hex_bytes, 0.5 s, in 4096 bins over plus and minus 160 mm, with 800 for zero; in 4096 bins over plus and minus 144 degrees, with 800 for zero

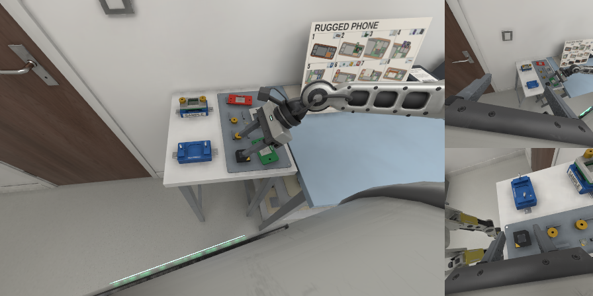R 67 382 276, -66 75 -7, -9 1 100, 58. L -311 -81 61, 17 58 80, 95 10 -28, 110. Base. Head -17 56. Camera 1329, 0 83 56, 100 0 0

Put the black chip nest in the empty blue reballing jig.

7447FF8E08027FE7FA798800800800800800800000800800800800800
